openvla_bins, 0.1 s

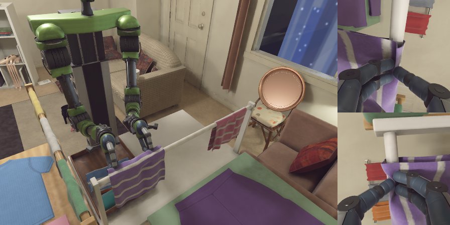R -199 200 788, 40 66 -63, -13 73 68, 0, tips 0 -7 143, 12 8 145, -12 8 145. L -72 148 869, 44 65 -61, 13 -72 -68, 0, tips 0 8 143, 12 -8 144, -12 -8 145. Base. Camera 1004, 5 -80 -59

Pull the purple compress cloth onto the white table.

128 128 128 128 128 128 0 128 128 128 128 128 128 128 127 128 128 128 128 128 128 128 0 128 128 128 128 128 128 128 128 128 128 128 128
